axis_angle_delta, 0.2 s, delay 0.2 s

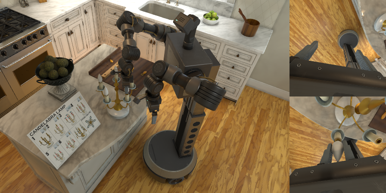R 441 47 317, -1 0 -100, -19 -98 1, 30. L 360 361 441, 0 0 -100, 0 -100 0, 110. Base. Camera 582 1066 1341, -17 -67 -73, -98 21 4

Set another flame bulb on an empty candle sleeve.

right position: -0.1 0.0 -0.5; rotation: 0.48 -0.75 0.46 0.1; gripper: 2.5
left position: 0.0 0.0 0.0
base: 0.0 0.0 0.0
